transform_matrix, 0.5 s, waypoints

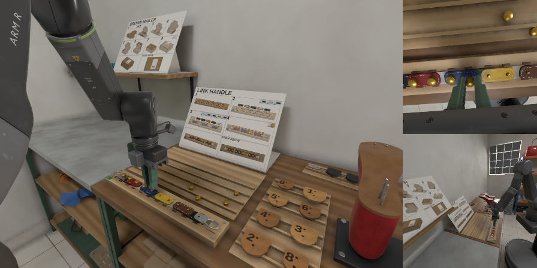R 491 17 54, 0 0 -100, -45 -89 0, 14. Base. Camera 42 -203 381, 93 15 -35, 15 -99 -1
matrix: 0.891 -0.455 0.002 0.491 -0.455 -0.891 0.002 0.017 0.001 -0.003 -1.000 0.054; gripper: 0.014
base: 0.000 0.000 0.000

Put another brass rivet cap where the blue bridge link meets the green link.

matrix: 0.891 -0.455 0.003 0.492 -0.455 -0.891 0.003 0.017 0.001 -0.004 -1.000 0.041; gripper: 0.008
